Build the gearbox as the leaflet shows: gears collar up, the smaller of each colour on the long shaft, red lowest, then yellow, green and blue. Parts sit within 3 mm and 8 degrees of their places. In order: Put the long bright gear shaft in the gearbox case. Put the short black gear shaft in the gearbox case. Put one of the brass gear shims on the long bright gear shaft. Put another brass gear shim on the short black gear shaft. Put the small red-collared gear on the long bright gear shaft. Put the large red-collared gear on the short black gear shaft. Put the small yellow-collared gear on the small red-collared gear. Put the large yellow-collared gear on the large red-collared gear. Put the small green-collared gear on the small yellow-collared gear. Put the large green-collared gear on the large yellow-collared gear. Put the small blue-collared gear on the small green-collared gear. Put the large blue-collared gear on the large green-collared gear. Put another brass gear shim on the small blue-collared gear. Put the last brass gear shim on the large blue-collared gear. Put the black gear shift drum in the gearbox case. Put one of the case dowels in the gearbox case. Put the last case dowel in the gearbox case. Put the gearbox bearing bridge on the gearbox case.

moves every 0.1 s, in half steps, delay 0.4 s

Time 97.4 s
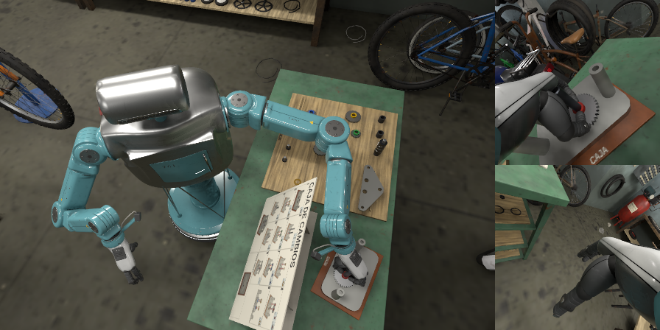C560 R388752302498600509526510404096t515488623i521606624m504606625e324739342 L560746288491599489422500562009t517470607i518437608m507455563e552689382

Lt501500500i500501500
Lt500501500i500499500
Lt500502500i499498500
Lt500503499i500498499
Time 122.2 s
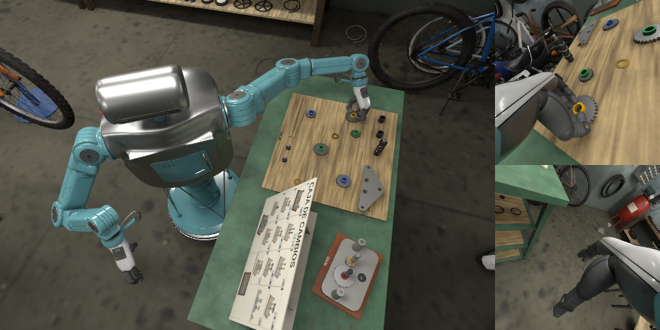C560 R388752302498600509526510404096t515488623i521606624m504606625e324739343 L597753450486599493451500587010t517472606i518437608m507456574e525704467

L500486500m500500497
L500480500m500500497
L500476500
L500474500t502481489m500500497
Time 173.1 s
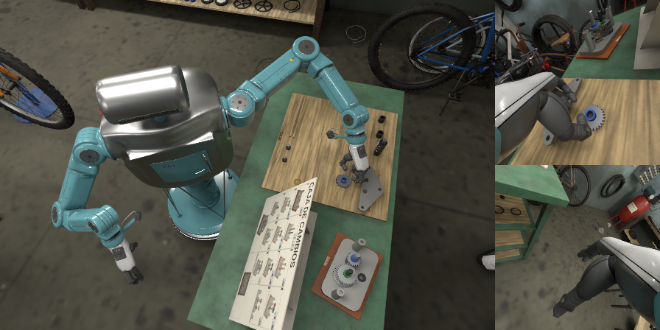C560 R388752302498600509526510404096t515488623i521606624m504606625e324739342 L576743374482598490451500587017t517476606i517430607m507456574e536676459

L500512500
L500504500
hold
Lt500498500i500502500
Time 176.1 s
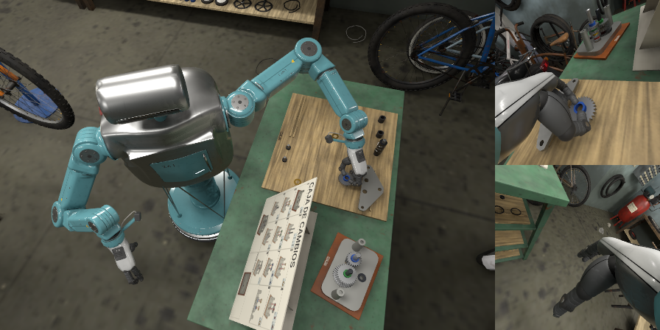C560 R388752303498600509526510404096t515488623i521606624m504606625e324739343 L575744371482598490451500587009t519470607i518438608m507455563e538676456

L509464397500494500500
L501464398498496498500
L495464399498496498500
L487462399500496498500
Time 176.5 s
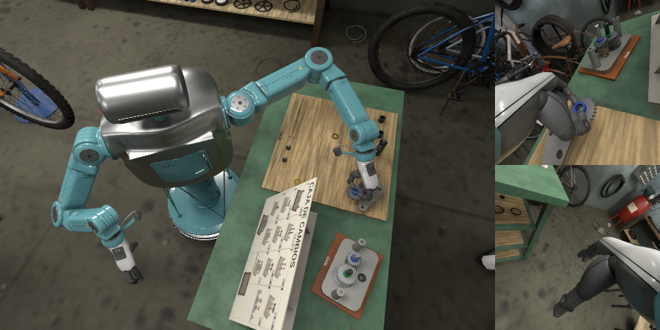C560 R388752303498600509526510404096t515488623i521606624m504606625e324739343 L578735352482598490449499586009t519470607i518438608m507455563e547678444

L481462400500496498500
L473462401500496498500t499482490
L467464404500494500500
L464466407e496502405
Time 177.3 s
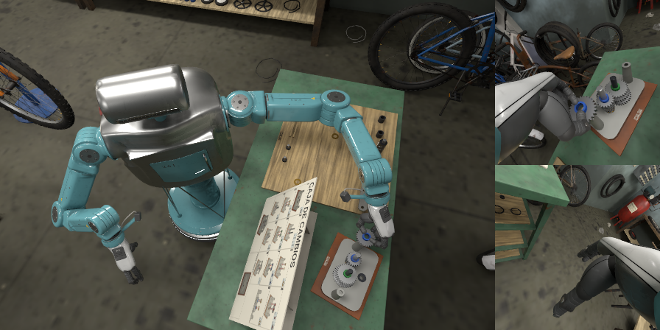C560 R388752302497600509526510404096t515488623i521606624m504606625e324739343 L573720309483598489443499582008t518469607i518438608m507455563e556688405

L486502468500498500500
L493502485
hold
hold
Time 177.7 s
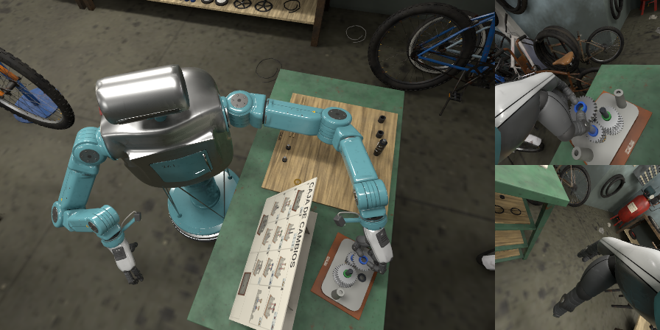C560 R388752302498600509526510404096t515488623i521606624m504606625e324739343 L566715292483598488441500581008t518469607i518438608m507455563e554687388

L492516501
L484534503502500500500
L482544503504500499500
L484544503504500499500
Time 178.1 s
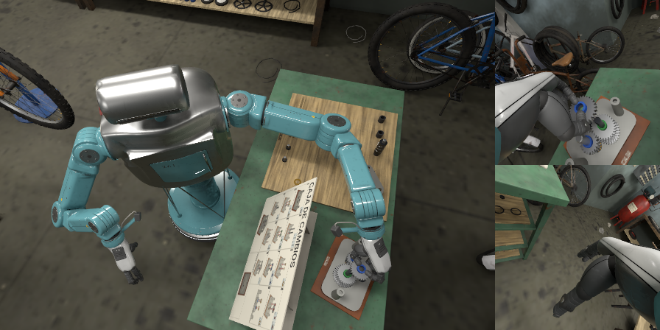C560 R388752302498600509526510404096t515488623i521606624m504606625e324739343 L564715288483598488440500580008t518469607i518438608m507455563e552687383

L490538504
L496526503502500500500
L500512500
hold
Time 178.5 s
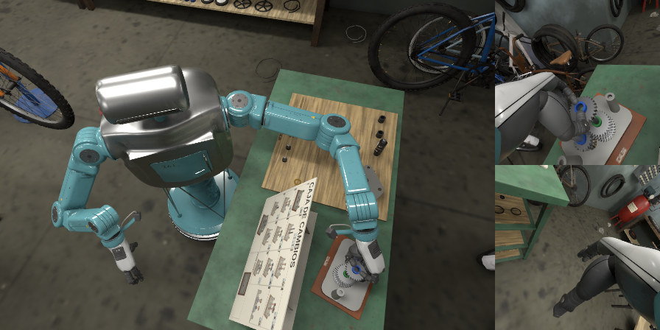C560 R388752302498600509526510404096t515488623i521606624m504606625e324739343 L562721288484598489440499580008t518469607i518438608m507455563e552689384

L500500500
hold
L500502500
L500516500
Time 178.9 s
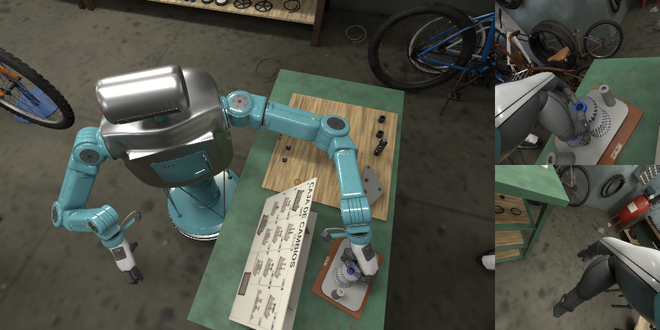C560 R388752302498600509526510404096t515488623i521606624m504606625e324739343 L560727289484598491440498580008t518469607i518438608m507455563e552691385

L500532500
L500536500
L500528500
L500516500
hold
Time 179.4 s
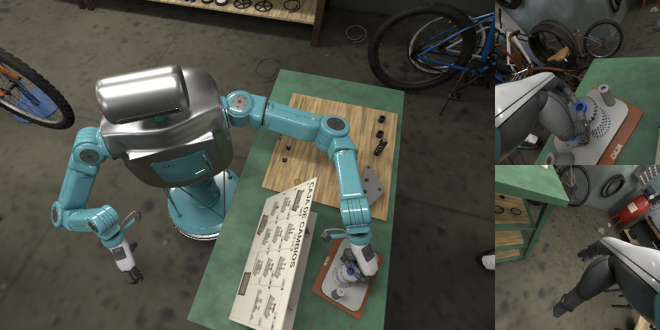C560 R388752302498600509526510404096t515488623i521606624m504606625e324739343 L560728289484598491440498580008t518469607i518438608m507455563e552692385

hold
Lt499486494i503515492
Lt500495498i501505498
Lt500501500i500499500
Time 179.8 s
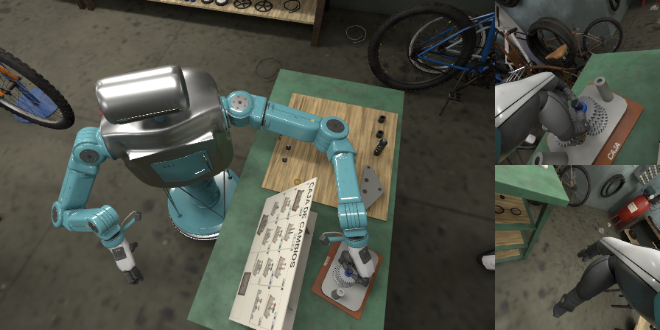C560 R388752302498600509526510404096t515488623i521606624m504606625e324739343 L560735288484598491440498580008t518469607i518438608m507455563e552694385

Lt500502500
Lt500503501i500498500
Lt500503500i500498500
Lt499504500i499494499m500501502
Lt499502499i499496499m500501505
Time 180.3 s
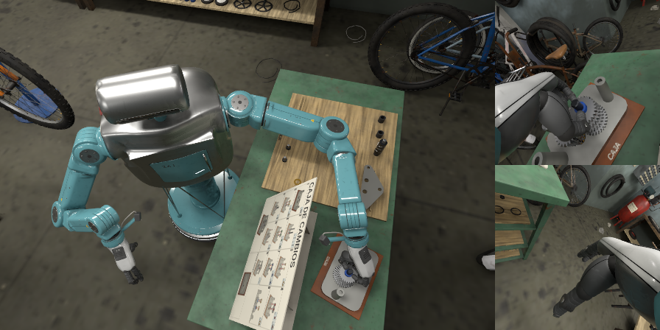C560 R388752302498600509526510404096t515488623i521606624m504606625e324739343 L560735288484598491440498580009t518470607i518437609m507455563e552694385

Lm500500506
Lm500500506
Lm499500506
Lm499501505
L500498500
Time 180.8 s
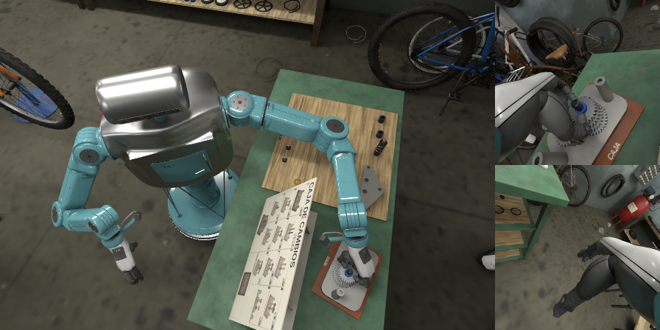C560 R388752302498600509526510404096t515488623i521606624m504606625e324739343 L560735288484598491440498580016t517474607i517432608m507456565e552694385

L500482500
L500462500t500503500i500498500e502482500
L499438504500504500500t500505500i500496500e502472502
L500420514500510500500
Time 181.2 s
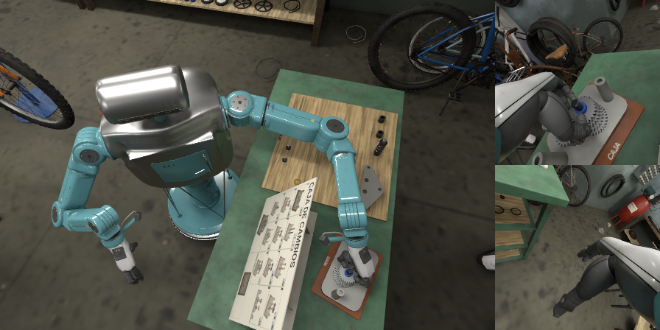C560 R388752302498600509526510404096t515488623i521606624m504606625e324739343 L560735288484598491440498580015t517474606i517432608m506456572e552694385

L499418539498518500500
L497432565498524500500
L497462588500528500500
L497492600500528502500
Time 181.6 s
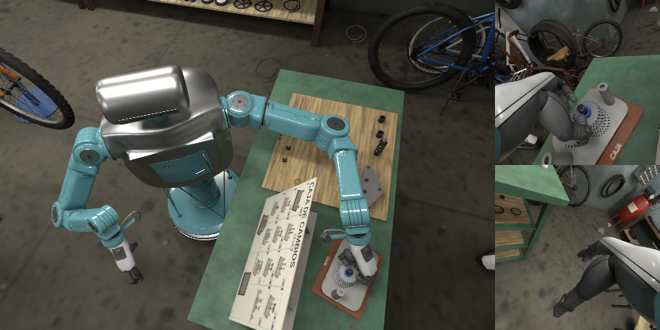C560 R388752302498600509526510404096t515488623i521606624m504606625e324739343 L560727289484598491441498581019t517477606i517430608m506457574e553691385

L494516607500528502500
L492526605500528502500
L485530604500528502500
L479532603500528502500
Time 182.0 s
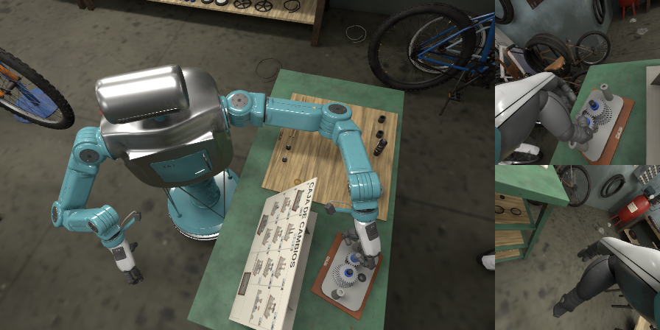C560 R388752302498600509526510404096t515488623i521606624m504606625e324739343 L560713301483598493455499589022t517479606i517427608m506457574e555687397

L471534600500526502500e475476600
L464534600500526502500e469480591
L458532597501528504500
L453532593501528504500
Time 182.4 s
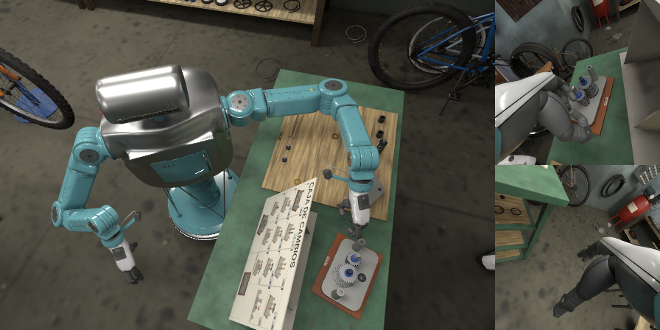C560 R388752302498600509526510404096t515488623i521606624m504606625e324739343 L558718324482598496474499596022t517479606i517427608m506457574e555684420

L449534590500528502500
L444536587500528502500
L445540581500526502500
L450544574500526502500e460506552
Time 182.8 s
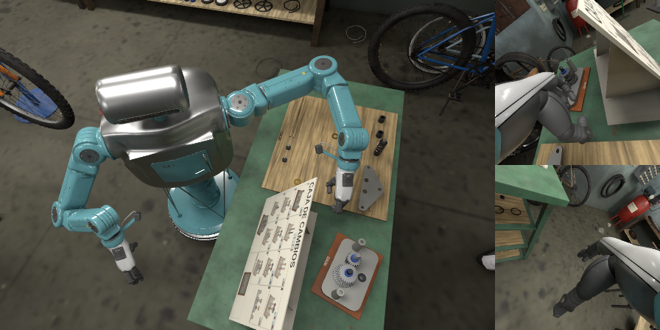C560 R388752302498600509526510404096t515488623i521606624m504606625e324739343 L551724345481598499493499600022t517479606i517427608m506457574e549679440

L460548560501522504500
L471550544501518504500
L484544525500512502500
L492534512500508500500
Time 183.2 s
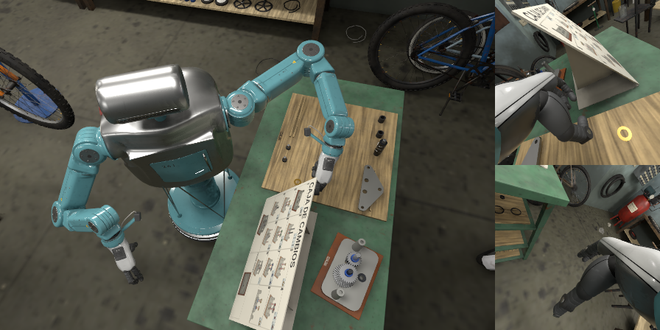C560 R388752303498600509526510404096t515488623i521606624m504606625e324739343 L540732363481598503513500599022t517479606i517427608m506457574e540676455

L497520505
hold
L500500500
hold
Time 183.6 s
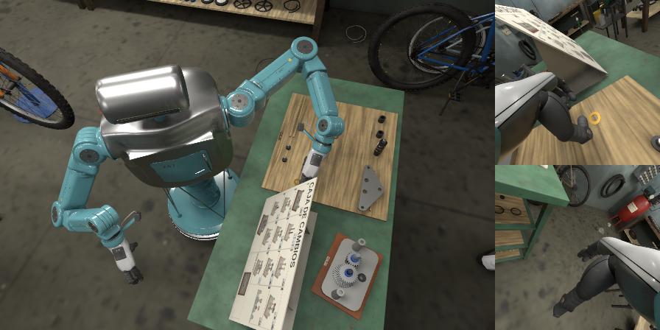C560 R388752303498600509526510404096t515488623i521606624m504606625e324739343 L533742373480598505526500597022t517479606i517427608m506457574e535678460

L500502500
L496516501
L490530502
L492538501
L494540501
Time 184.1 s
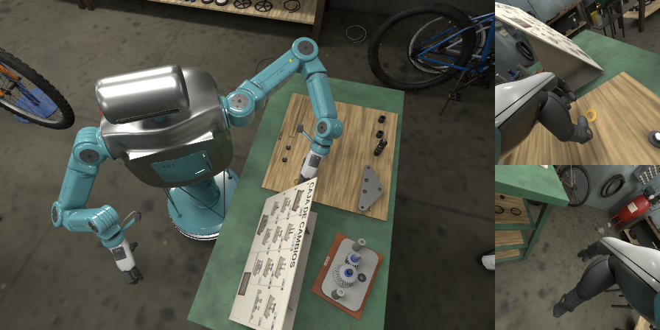C560 R388752302498600509526510404096t515488623i521606624m504606625e324739343 L533744374480598505527500596022t517479606i517427608m506457574e536678460

L498534500
L500524500
L500512500
hold
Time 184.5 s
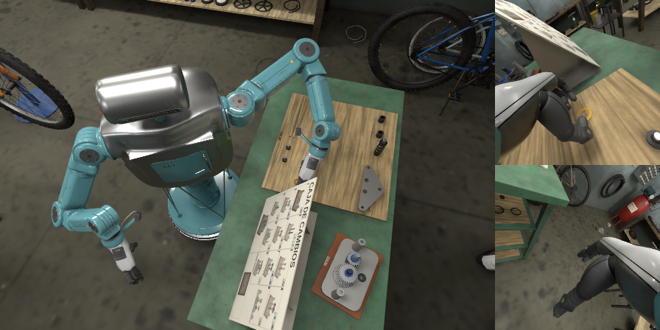C560 R388752302498600509526510404096t515488623i521606624m504606625e324739343 L532750374480598505527500596022t517479606i517427608m506457574e536678459

hold
Lt500497500i500503500
Lt500495500i500505500
Li500505500
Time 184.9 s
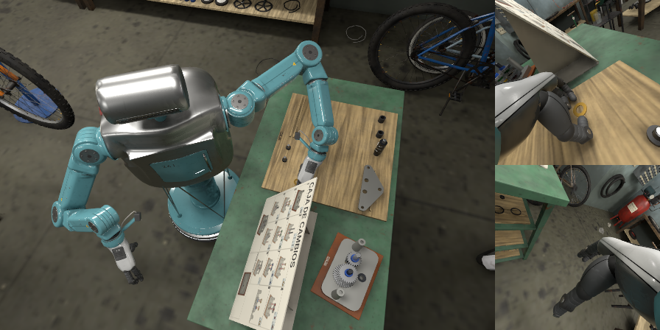C560 R388752302498600509526510404096t515488623i521606624m504606625e324739343 L531755374480598505527500596022t517479606i517428608m506457574e538679457

Lt500497500i500505500
Lt500498500i500505500
Li501505500
Lt501497500i501505500
Lt500501500i500501500
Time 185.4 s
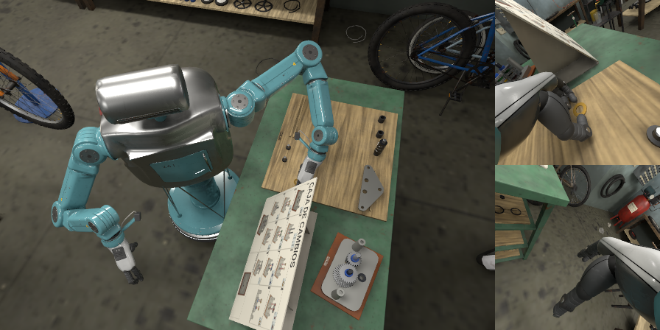C560 R388752302498600509526510404096t515488623i521606624m504606625e324739343 L531755374480598505527500596016t517475606i517432608m506457574e538679457

Lt500498499i500503498
Lt500497498m501500497
hold
Lt500497499i501505498m500500497
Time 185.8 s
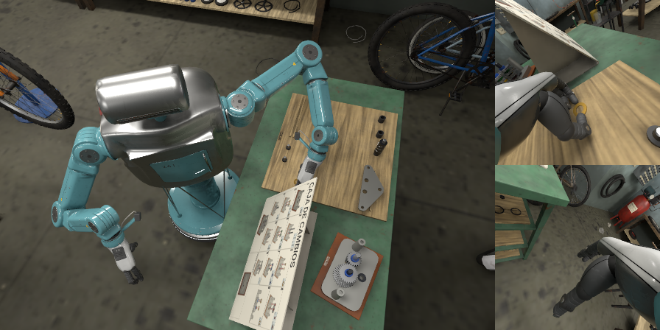C560 R388752302498600509526510404096t515488623i521606624m504606625e324739343 L531755374480598505527500596012t517474607i518436608m506457574e538679457

Lm500500497
Lm500500497
hold
Li501504499m500500498
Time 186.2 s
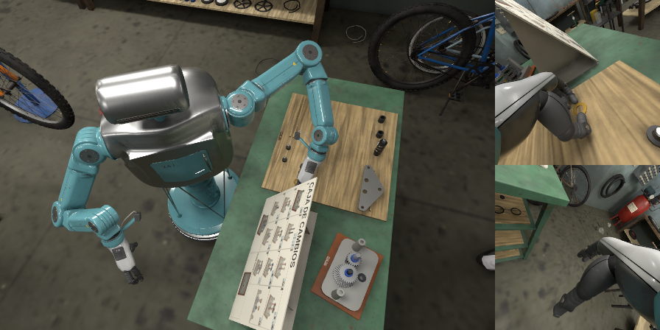C560 R388752302498600509526510404096t515488623i521606624m504606625e324739343 L531755374480598505527500596012t518473606i517435608m507457571e538679457

Lt500499500i500501500m500500501
Lt500501500i500499500
Lt500502500
Lt500503500i500497499
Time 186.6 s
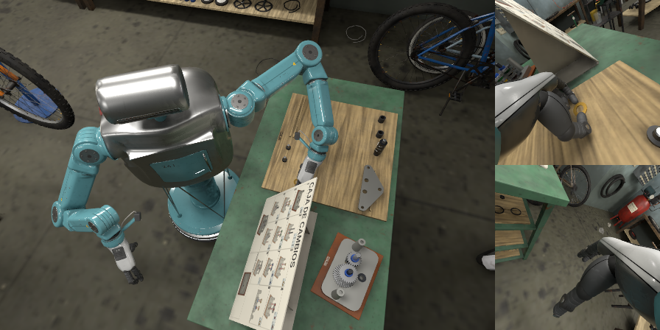C560 R388752302498600509526510404096t515488623i521606624m504606625e324739343 L531755374480598505527500596012t518473607i518435608m506457568e538679457

Lt500503501
Lt499503500i499497500
hold
L500500500500504500500
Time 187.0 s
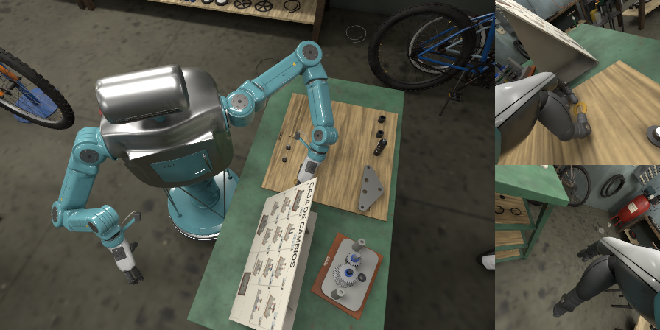C560 R388752302498600509526510404096t515488623i521606624m504606625e324739343 L531755374480598505527500596013t518474607i518435608m506457569e538679457

L500498500500516500500t500501500
L500496500500528500500
L500496498500534500500t500499500i500499500m500500503
L500498498500534500500t500498500m500500504
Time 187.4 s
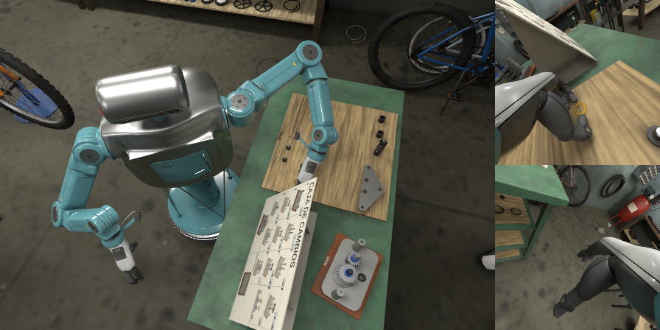C560 R388752302498600509526510404096t515488623i521606624m504606625e324739343 L531755374480598506528500596018t517477607i517431608m506457569e538679457

L500502500500534500500m500500504
L500504500500532502500
L500504500502520500500
Li500501499m500500501
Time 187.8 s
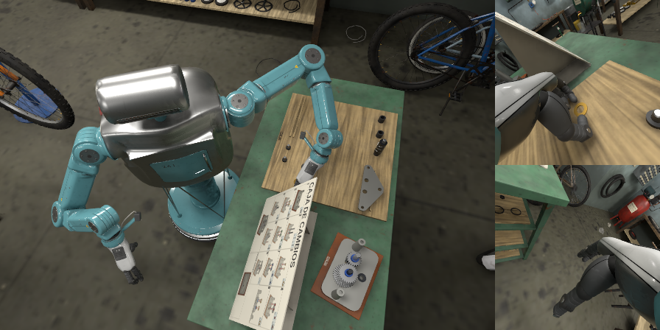C560 R388752302498600509526510404096t515488623i521606624m504606625e324739343 L531754374482598509547500589018t517477607i517431608m506457571e540681454

L498500500500500500500
hold
Lt500495499i500505500
hold
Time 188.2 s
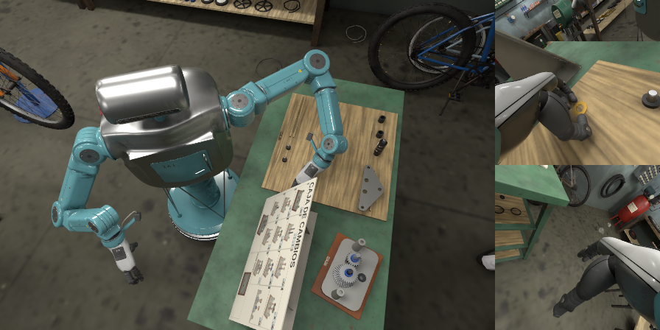C560 R388752302498600509526510404096t515488623i521606624m504606625e324739343 L531755374484598513562500579017t517476607i517430608m506457573e544682449

Lt500496500
Lt500498500i500505500
Lt500501499i500502499
L500502500t500499498i501503498m500500497
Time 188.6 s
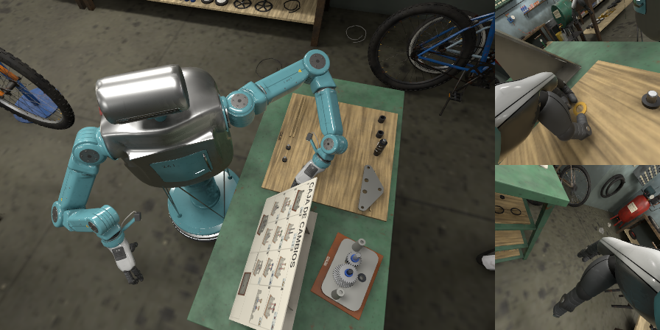C560 R388752302498600509526510404096t515488623i521606624m504606625e324739343 L531755374484598513562500579013t517473606i517434608m506457574e544682449

hold
Lt500496499i500504499m500500497
Li500504499m500500497
Lm500500497
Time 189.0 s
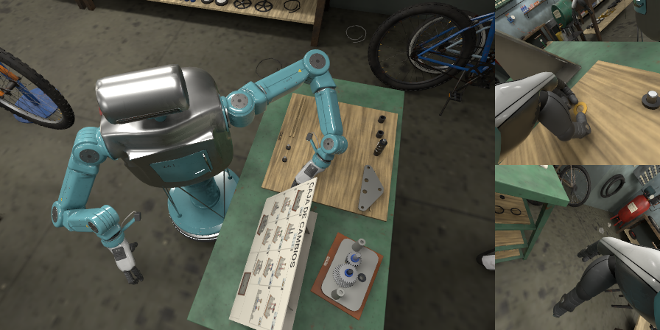C560 R388752302498600509526510404096t515488623i521606624m504606625e324739343 L531755374484598513562500579011t517473606i518436608m506457574e544682449

Lm500500497
L500498500
L500494500m500500497
L500490500
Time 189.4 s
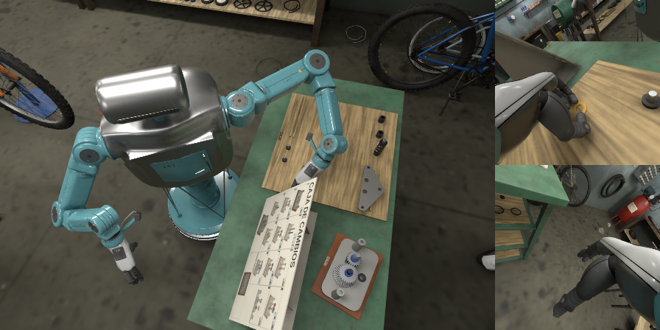C560 R388752303498600509526510404096t515488623i521606624m504606625e324739343 L531755374484598513562500579011t517472606i517435608m507457570e544682449

L500484500
L500478500i501505498m500499499e495504507
L500476500e495504507
L500482500e497502505
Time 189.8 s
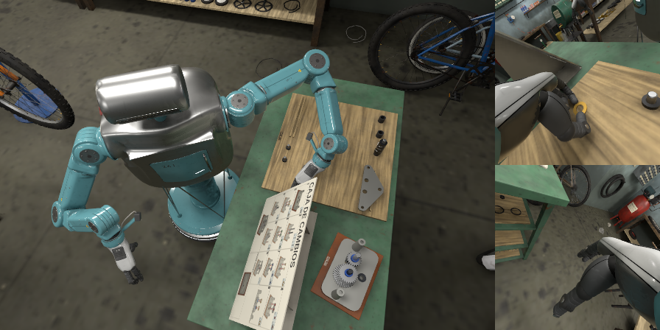C560 R388752302498600509526510404096t515488623i521606624m504606625e324739343 L531754374484598513562500579011t517472607i517435608m507457566e544682450

L500490500
hold
hold
hold
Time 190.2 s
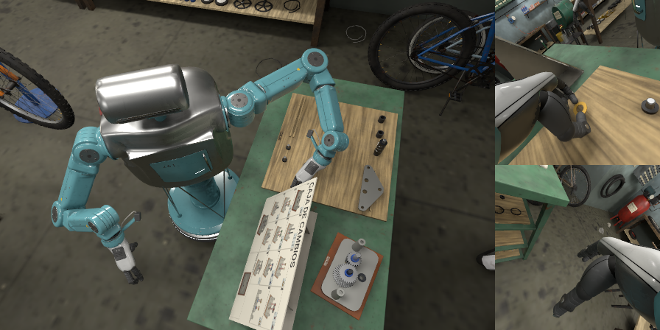C560 R388752303498600509526510404096t515488623i521606624m504606625e324739343 L531750374484598513562500579011t517472607i518435608m507456565e543683451

L504482497500494500500
L510462490500486500500
L523448478500478500500
L535446466500470500500
L545454454500464500500
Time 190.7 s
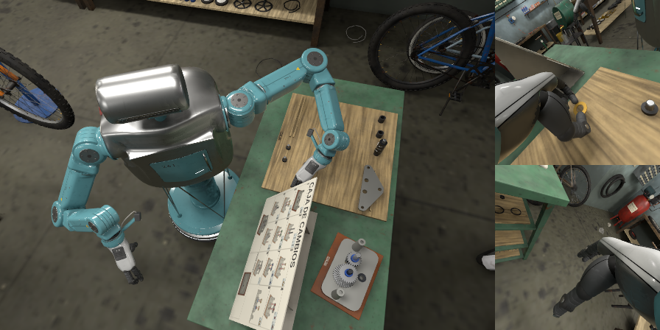C560 R388752302498600509526510404096t515488623i521606624m504606625e324739343 L531749374483598513562500579011t517472607i518435608m507456565e543683451

L552462446500462500500
L557470443502462500500
L559474441500462500500
L556478438500462498500
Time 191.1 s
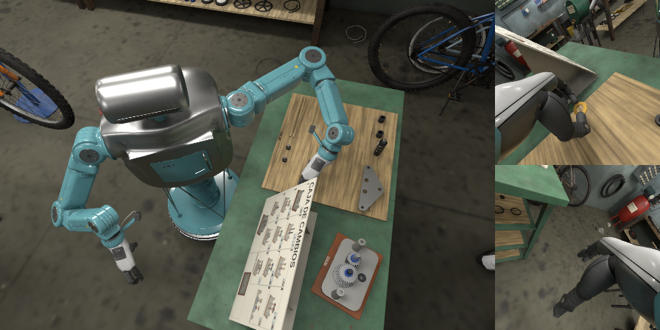C560 R388752302498600509526510404096t515488623i521606624m504606625e324739343 L536739369482598510549500587011t517472607i518435608m507456565e542682452

L552478436500462498500
L549478433500462498500
L545478431500462498500
L540478428500462498500
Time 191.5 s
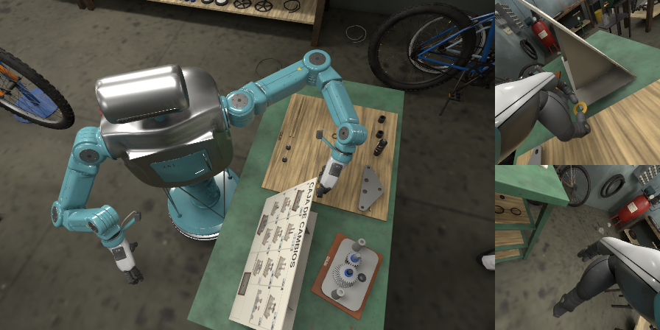C560 R388752302498600509526510404096t515488623i521606624m504606625e324739343 L547732357479598505522500597011t517472607i518435608m507456565e546681446

L536478425500462498500
L531480424500462498500
L527480422500462498500
L521478419500462498500
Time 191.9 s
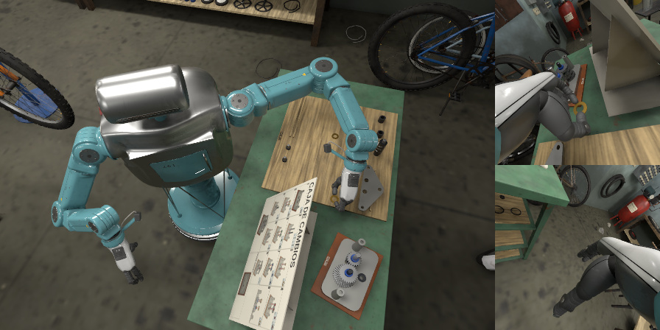C560 R388752302498600509526510404096t515488623i521606624m504606625e324739343 L558727343479598500494499600011t517472607i518435608m507456565e551681436

L516478418500462498500
L514480418500464498500
L515484422500466498500e502502418
L513488433500470498500
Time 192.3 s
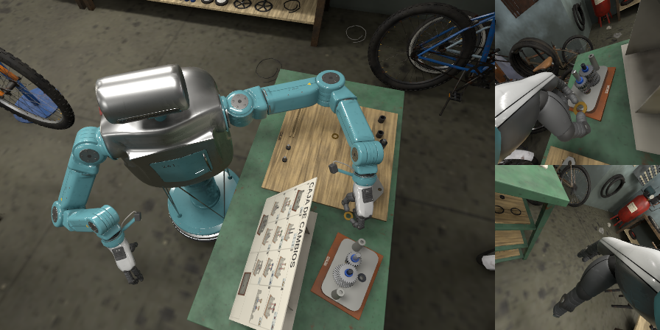C560 R388752302498600509526510404096t515488623i521606624m504606625e324739343 L565723326480598494467499594011t517472607i518435608m507456565e555684423

L511492443500474498500
L507502458502480498500
L505506473500486498500
L502506487
